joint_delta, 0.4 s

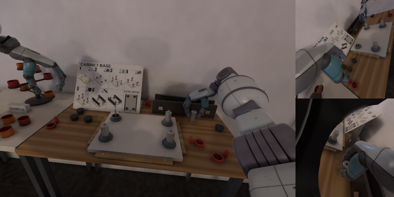R joints 114 13 -43 30 82 -93 -77, 980 -136 52, -1 1 -100, 0 100 1, 32, tips 21 33 153, 33 85 155, 9 85 154. L joints 106 91 -52 117 96 -70 6, 612 458 219, 0 -1 -100, -92 38 0, 52, tips 21 -22 154, 34 -94 155, 9 -94 154. Torso joints 290. Camera 282 -114 436, 85 32 -43, 38 -93 5

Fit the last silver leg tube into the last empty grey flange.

R500500500500500500500493t500498501i501490500m500493501 L500500500500500500500499t500500500m500500500
